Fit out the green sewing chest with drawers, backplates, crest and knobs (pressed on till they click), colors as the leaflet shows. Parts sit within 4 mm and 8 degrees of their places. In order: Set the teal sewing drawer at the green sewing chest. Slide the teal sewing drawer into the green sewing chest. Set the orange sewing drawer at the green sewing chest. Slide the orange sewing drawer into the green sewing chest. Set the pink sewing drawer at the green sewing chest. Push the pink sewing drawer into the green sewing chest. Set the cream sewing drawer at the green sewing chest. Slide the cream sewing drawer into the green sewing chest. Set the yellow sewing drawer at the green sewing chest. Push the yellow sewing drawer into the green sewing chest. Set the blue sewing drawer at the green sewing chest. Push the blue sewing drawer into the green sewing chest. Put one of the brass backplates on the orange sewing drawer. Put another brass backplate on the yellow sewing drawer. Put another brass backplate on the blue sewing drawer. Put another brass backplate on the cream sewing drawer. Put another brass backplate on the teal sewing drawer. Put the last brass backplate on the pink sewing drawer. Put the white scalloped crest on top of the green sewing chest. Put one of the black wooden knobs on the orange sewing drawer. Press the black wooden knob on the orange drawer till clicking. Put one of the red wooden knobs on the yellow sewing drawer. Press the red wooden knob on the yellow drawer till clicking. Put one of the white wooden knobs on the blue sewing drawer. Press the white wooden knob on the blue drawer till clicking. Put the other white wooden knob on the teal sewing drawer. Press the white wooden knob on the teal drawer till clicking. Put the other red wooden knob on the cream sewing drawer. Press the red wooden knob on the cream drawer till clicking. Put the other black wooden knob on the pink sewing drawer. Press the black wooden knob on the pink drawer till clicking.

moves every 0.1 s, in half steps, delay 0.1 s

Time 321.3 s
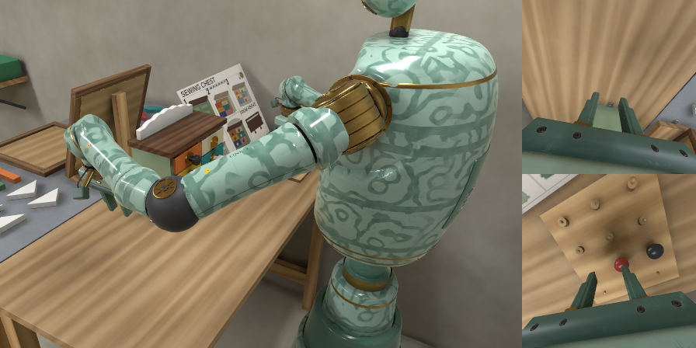C529 R533666585502600497565501576044e599627567 L426648455512597523410501544035e472598392

R514504512494502490500e499484520
hold
hold
hold
hold
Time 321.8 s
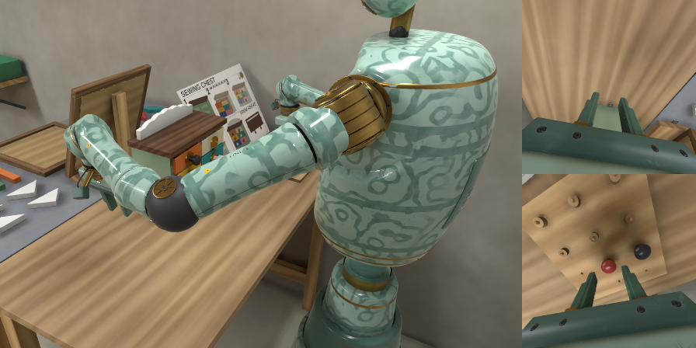C529 R535667587508599493566500576044e599625570 L426648455512597523410501544035e472599392

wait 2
R500518498502502500500
R503536497
R503542497
R502534500
R500518500
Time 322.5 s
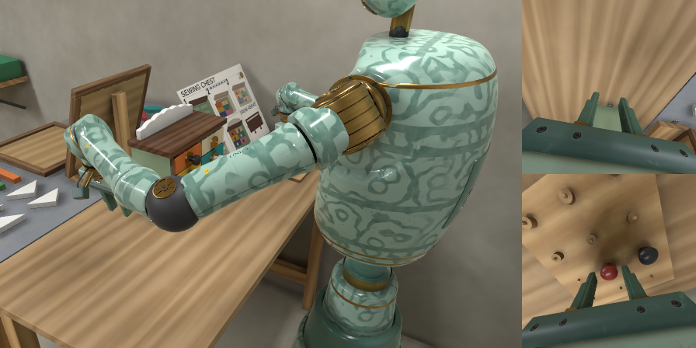C529 R535674587508600494566500575044e599629566 L426648454512597523410501544035e472599392

R500506498
hold
hold
R502500500500500502460
R502500500500500502460
